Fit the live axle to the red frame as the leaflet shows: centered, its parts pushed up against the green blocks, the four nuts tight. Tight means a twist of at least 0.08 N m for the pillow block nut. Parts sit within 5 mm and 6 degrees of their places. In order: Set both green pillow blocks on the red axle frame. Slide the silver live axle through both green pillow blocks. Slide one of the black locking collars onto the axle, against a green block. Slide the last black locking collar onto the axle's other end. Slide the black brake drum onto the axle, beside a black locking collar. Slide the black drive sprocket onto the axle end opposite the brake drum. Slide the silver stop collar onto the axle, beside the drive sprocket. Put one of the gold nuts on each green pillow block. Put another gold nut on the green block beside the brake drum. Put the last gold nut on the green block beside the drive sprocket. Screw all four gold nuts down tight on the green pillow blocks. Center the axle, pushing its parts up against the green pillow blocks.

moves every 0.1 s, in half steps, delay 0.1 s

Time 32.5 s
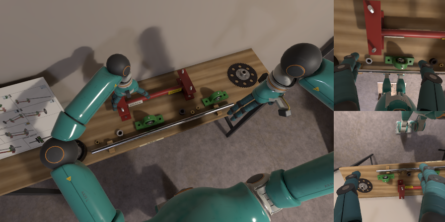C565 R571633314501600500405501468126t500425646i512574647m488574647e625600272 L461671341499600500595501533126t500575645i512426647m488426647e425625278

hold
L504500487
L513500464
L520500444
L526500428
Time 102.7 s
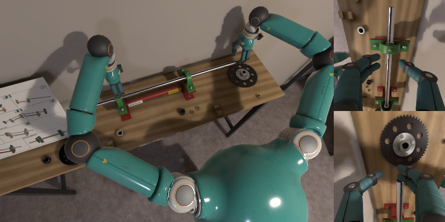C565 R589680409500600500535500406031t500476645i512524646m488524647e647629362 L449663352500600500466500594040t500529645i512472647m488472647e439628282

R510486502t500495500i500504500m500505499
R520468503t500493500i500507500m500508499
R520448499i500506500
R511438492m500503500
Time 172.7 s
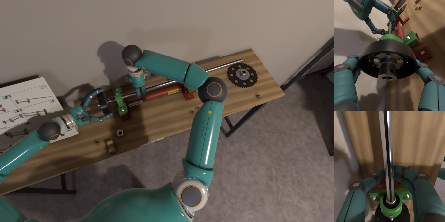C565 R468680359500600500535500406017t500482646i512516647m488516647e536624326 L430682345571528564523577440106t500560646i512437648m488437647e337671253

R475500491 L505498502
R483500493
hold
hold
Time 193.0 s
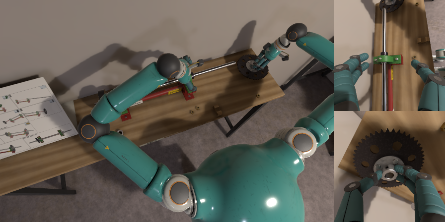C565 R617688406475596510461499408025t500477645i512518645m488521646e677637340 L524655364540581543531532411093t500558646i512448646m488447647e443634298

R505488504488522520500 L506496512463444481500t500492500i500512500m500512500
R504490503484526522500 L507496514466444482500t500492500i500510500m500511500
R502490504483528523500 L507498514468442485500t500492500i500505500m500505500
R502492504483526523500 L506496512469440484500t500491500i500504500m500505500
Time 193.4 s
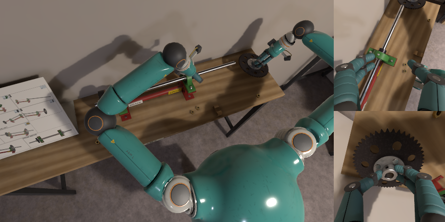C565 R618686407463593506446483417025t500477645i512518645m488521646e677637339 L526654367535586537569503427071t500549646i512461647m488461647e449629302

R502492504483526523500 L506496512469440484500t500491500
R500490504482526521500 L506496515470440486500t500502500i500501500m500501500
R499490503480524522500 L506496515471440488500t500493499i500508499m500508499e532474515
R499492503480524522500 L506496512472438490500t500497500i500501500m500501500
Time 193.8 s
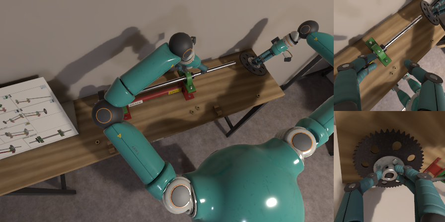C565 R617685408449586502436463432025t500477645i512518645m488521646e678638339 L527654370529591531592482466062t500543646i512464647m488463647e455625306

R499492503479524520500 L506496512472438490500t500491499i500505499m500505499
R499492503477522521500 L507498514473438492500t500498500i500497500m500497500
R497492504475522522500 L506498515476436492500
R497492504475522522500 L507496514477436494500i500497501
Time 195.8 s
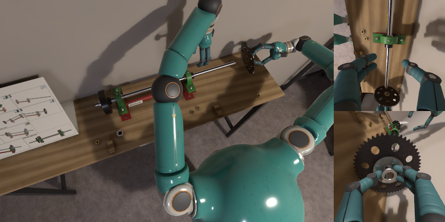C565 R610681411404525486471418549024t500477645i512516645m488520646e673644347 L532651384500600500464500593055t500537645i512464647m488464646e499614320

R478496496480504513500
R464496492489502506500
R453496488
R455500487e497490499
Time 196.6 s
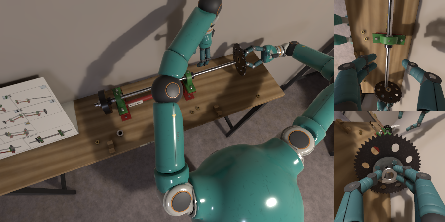C565 R599681408403517485478423560024t500477645i512516645m488520646e672644348 L532651384500600500465500594055t500537645i512464647m488464646e500614320

L499500498
hold
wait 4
L499500498
hold
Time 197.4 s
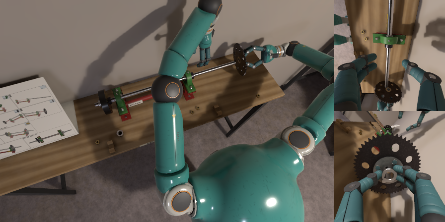C565 R600681408403517485477423560024t500477645i512516645m488520646e672644348 L532651384500600500465500594055t500537645i512464647m488464646e499614320

hold
hold
R492496493496492513500
R484496486492484524500
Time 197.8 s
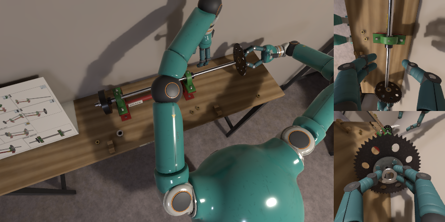C565 R599681407402514483479423561024t500477645i512516645m488520646e671645349 L532651384500600500465500594055t500537645i512464647m488464646e499614320

R477498483492482527500
R480496483492484524500
R487496489495490516500
R495496496
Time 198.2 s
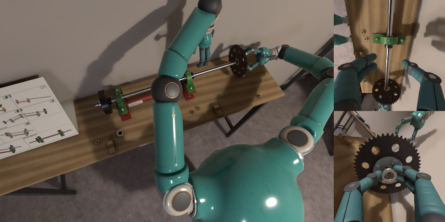C565 R595681404404497472484424563024t500477645i512516645m488520646e666649355 L532651384500600500465500594055t500537645i512464647m488464646e499614320

hold
hold
hold
R491496496500502500500
R484496490
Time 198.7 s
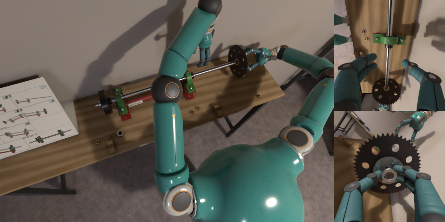C565 R595681404404496472484424563024t500477645i512516645m488520646e666649355 L532651384500600500465500594055t500537645i512464647m488464646e499614320

R484496490501502502500
R487496493
R488496495
R489498497
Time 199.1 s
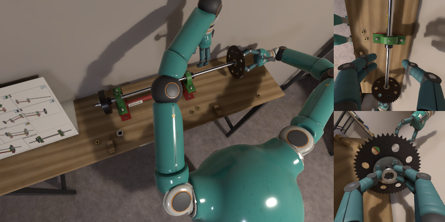C565 R592681402404497473485424563024t500477645i512516645m488520646e667648354 L532651384500600500465500594055t500537645i512464647m488464646e499614320

R492496497
R497496499498500501500
hold
hold
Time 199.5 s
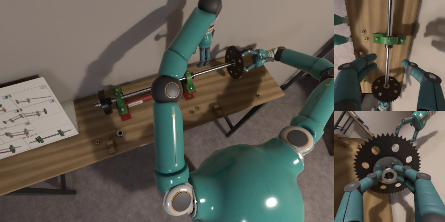C565 R591681402404497473485424563024t500477645i512516645m488520646e667648354 L532651384500600500465500594055t500537645i512464647m488464646e499614320

hold
R496498497 L482508491t500492500i500509500m500508500
R492498497 L460518485t500488500i500512500m500512500
R488496495 L439528478t500488500i500512500
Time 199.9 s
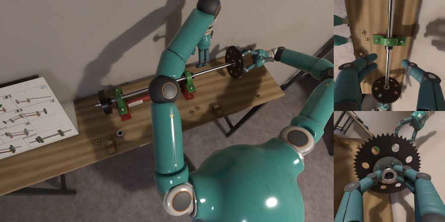C565 R591681402404496473485424564024t500477645i512516645m488520646e667648354 L530652383500600500465500594049t500534645i512468647m488467646e497614320

R488496495 L429536472t500496499i500503499m500502500
R488496495 L423542468t500486496i500511497m500510498e409502469
R487496496 L423546470t500498500i500502500m500501500e417506467
R487496496 L440558475t500488497i500510498m500510498e432516477
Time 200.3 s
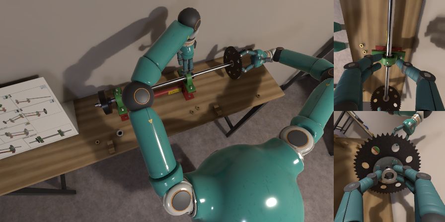C565 R588681401404497473485424564024t500477645i512516645m488520646e667648354 L515660377500600500465500594026t500521644i512478645m488477646e478614315

R487496496 L459570483t500504502i500498501m500500501e448524487
R488498495 L480568492e469524496
R490496494 L494560497e484522504
R493496495 L500546500e491516505
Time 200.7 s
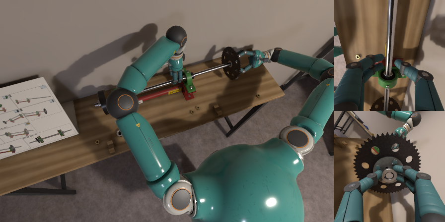C565 R586681400404497473485424564024t500477645i512516645m488520646e667648354 L507674374500600500465500594025t500521645i512479646m488479646e467618311

R492496497502502499500t500528488i500483493m500476489 L500538500t500497500i500503500m500503500
R483496493504508491500t500522492i500488496m500480492 L499522498t500496500i500504500m500504500
R474494489506516481500t500517495i500492498m500484494 L499508498t500496500m500504500
R469492484506520477500t500514496i500494498m500486494 Lt500496500i500504500m500504500
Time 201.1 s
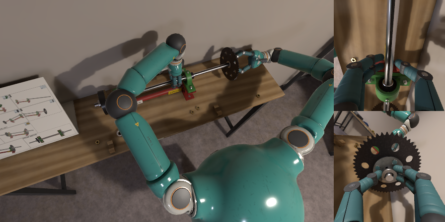C565 R583680399403502477484424562025t500477645i512516645m488520646e668647352 L507681374500600500465500594022t500520645i512481646m488481646e465621312

R466492482508520476500t500512497i500496499m500488495 Li500501500m500502500
R464494483509522477500t500511497i500498500m500489496 Lt500488495i500509497m500509497
R464494483509522477500t500509498i500500501m500491497 Lt500480491i500515494m500516494
R462496484507520483500t500509498i500501501
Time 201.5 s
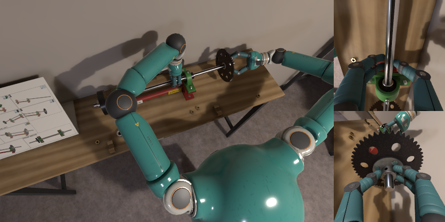C565 R577680397402520493480423561026t500475646i512516645m488521646e675642345 L507681374500600500465500594015t500516644i512484646m488484646e465621312

R457498482505514488500i500502501m500492497
R446498479503508492500t500509498i500503502m500493498 Lt500483493
R432500474 Lt500484493i500512496m500513495
R427500473i500504502e472488528 Lt500485493
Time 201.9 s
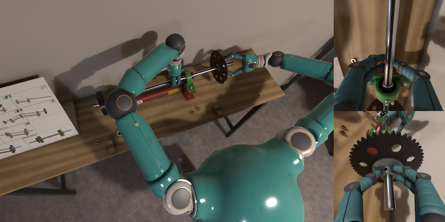C565 R568679393404527502480423560027t500474646i512515645m488520646e677641341 L507681374499600500465500594013t500515644i512485645m488485646e465621312

R428502474t500509497m500494498e469490532 Lm500512495
R431502475t500508498 Lt500486494i500511496m500512496
R433502476m500495499
R447502480 Lt500487494i500510496m500511496
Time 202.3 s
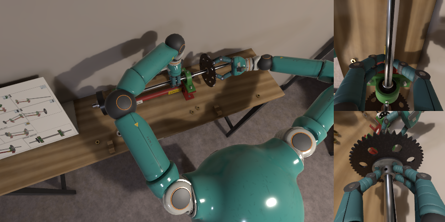C565 R553679388404527503480423560027t500474646i512516645m488520646e670639349 L506681374499600500465500594013t500515644i512485646m488485646e465621312

R459502486t500509497i500503502m500494498
R472502490t500510497 Lt500487495i500509497m500510496
R486502494 Lt500488495
Rt500511497i500502502m500493498
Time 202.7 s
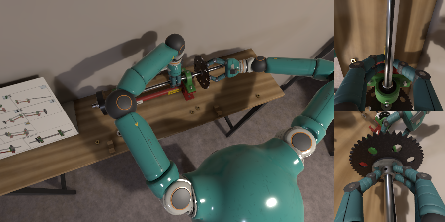C565 R548679386404527503480423560027t500474646i512516645m488520646e668639351 L506682374499600500465500594013t500515644i512485646m488485646e465621312

hold
Rt500511497
Rt500510497
Rt500509497m500494498
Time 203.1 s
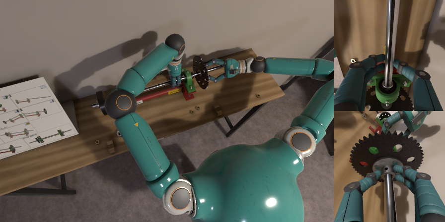C565 R547679385404527502479423560027t500474646i512517646m488520646e667639351 L507682374500600500465500594013t500515645i512485646m488485646e465621312

Rt500507498i500502500m500495499
R501504502t500505499i500501500m500496499 Lt500491497i500506498m500507498
R501504502502500499500t500502500m500498500 Lt500497499i500502499m500502499
R501502502t500499500m500501500 Lt500501500i500499500m500499500
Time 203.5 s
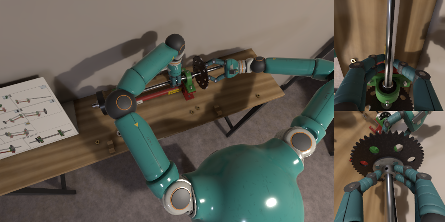C565 R547680385404528502479423560028t500475646i512518646m488521646e667639351 L507682374500600500465500594014t500516645i512485646m488485646e465621312

Rt500498500i500501500m500502500 Lt500502500i500498500m500498500
Rt500496500i500503500m500503500 Lt500503500i500497500m500497500
Rt500496500i500505500m500504500 Li500497500m500497500
Rt500496499i500509500m500505500
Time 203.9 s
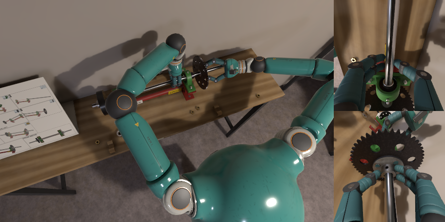C565 R547680386404528502479422560033t500472646i512520646m488523646e667639351 L507681374500600500465500594019t500519645i512483646m488483646e465621312

Rt500499499 Lt500501500m500498500
Lt500502500i500498500m500498500
Rt500501500
R504498498t500496500i500506500m500506500 L500496500t500505500i500495500m500496500
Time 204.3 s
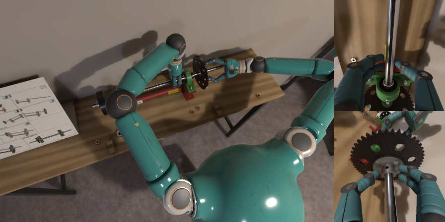C565 R547680385404528502479422559041t500470645i512528646m488527646e667639351 L507681374500600500465500594023t500521645i512480646m488480646e465621312

R521490498499500498500t500495500i500507500m500507500 L500478500t500508500i500492500m500492500
R539478498501498497500 L500458500
R545456492502488490500 L502440499
R540444490501480479500 L502432499
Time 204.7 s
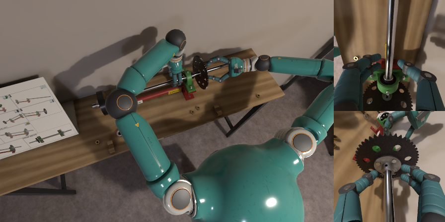C565 R554675384405531499474423558051t500465645i512534646m488534646e671636346 L507673374500600500465500594039t500528645i512473646m488473646e467618311

R525444509500476473500 L500440500
R506452533497474472500 L500458500
R487458557498474474500 L498480501
R478460566498474479500 L498494501
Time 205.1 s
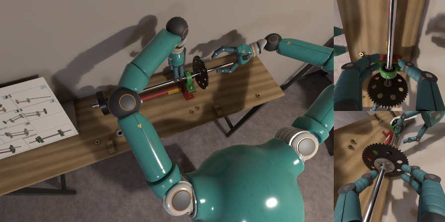C565 R558666389413548485452430553052t500465645i512534646m488534646e667630348 L507664374500600500465500594040t500529645i512472646m488472646e469616311

R478468557498476483500
R484478542498482488500
R491488523
R497496508499498498500
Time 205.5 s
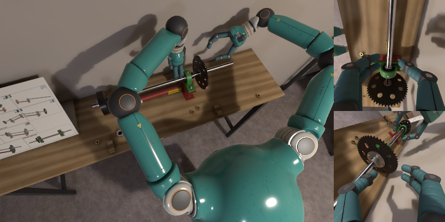C565 R554660399423557471436437545052t500465645i512534646m488534646e649625358 L507664374500600500465500594040t500529645i512472646m488472646e469615311

hold
hold
hold
R488480490507496501500t500502500i500498500m500499500 L486500487
R473458478516492501500t500512498i500491499m500491499 L470498473503498501500
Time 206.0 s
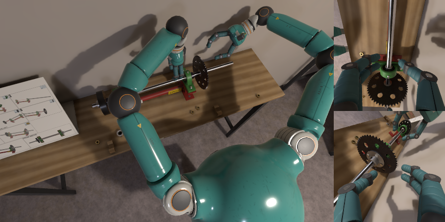C565 R554660400423557471436438545052t500465645i512534646m488534646e647625359 L507664374500600500465500594040t500529645i512472646m488472646e469615311

R455438465522490500500t500503500i500498500m500498500 L449496454505494502500
R441428456527486500500t500513497i500490498m500490498 L433496440508492503500e430490431
R433432449531484499500t500496501i500501501m500502501 L423498430508492503500e424492415
R425446442533482499500i500502501m500502501 L418498425508494503500
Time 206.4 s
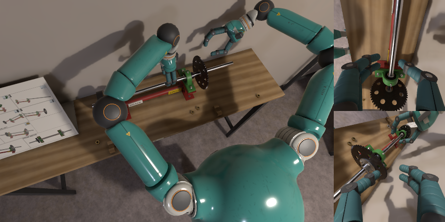C565 R545649393425561474433432530040t500472644i512529646m488529646e644619357 L497663365498600504462496592040t500529645i512472646m488472646e458614301

R418468439533480499500e462476500 L417498424508494503500
R415490436533480499500e457482504 L418498425508492503500e429532411
R415512436530482498500 L416496426508492503500
R415526436530482498500 L415498425508492503500
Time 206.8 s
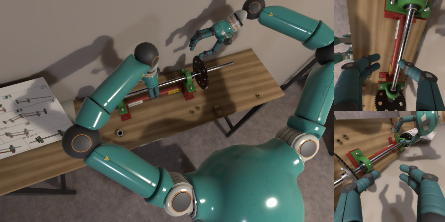C565 R529642381429568480430428503045t500468645i512531647m488531646e635612356 L480663349496599511457489590040t500529645i512472646m488472646e442617281

R417534435529482499500 L417496424508492503500
R419538436528482497500 L418498425508492503500
R418540439525482496500 L416496426508492503500
R418540439525480496500 L416496426508492503500
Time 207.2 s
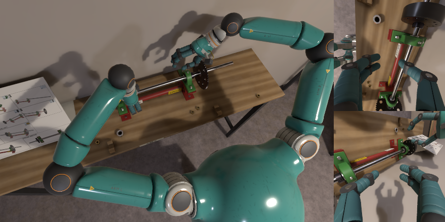C565 R511649367433573486430432478046t500468645i512531647m488531647e623608356 L462662333494598517452482586040t500529645i512472646m488472646e432625260

R420542438527480495500 L416498426508492503500
R420542438528480497500 L416498426510492502500
R419540436525480496500 L417498424510492502500
R417540437525480496500 L417498424508494503500
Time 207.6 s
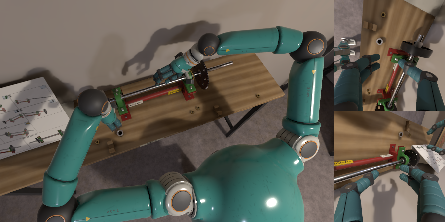C565 R492659352438578492434442452046t500468645i512531647m488531647e600603351 L442661315491596525447474581040t500529645i512472646m488472646e429638233

R418540439525480496500 L416498426508494503500e521534415
R420540438524480494500 L416496426510492502500e526528421
R420540438524480494500 L418496425510492502500e527532427
R419540436524480494500 L418496425510492502500e525536440
